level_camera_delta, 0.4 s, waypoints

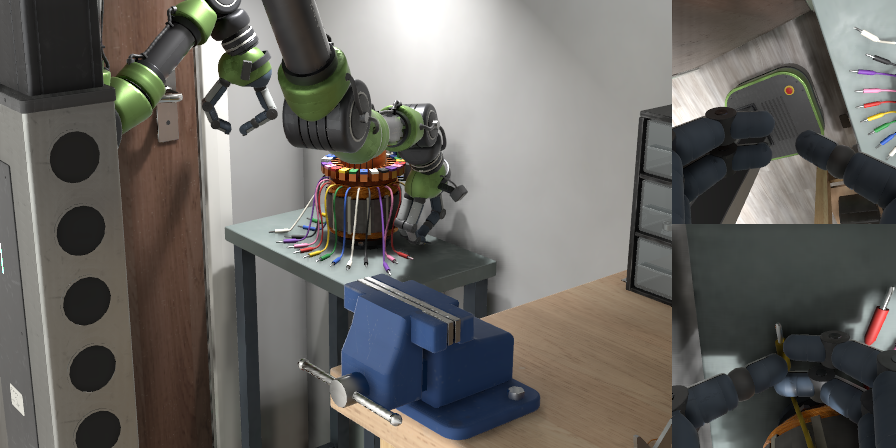R 140 661 1876, -12 99 4, -64 -4 -77, 0, tips 0 -7 128, 12 8 132, -12 0 128. L -179 463 1876, -19 98 -4, 97 19 13, 13, tips 0 16 130, 12 -14 131, -12 -14 131. Base. Camera 672, 0 32 95, 100 1 0

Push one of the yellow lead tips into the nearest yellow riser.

R508498474491490495500t500512491i500486491m500495496 L500500500500500500501t500500500i500500500m500500500 B500500500
